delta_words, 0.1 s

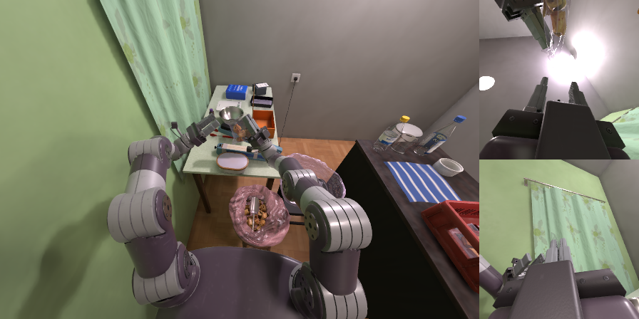R 31 390 586, -57 -71 42, 59 1 81, 6. L -109 392 573, 80 -47 38, -42 2 91, 44. Base. Head 5 48. Camera 1501, 0 74 67, 100 0 0

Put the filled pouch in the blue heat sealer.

R right 1 up 3 near 1 cw 1 tipright 1 open 1 L left 15 down 13 away 6 tipaway 4 cw 1 tipright 9 open 3
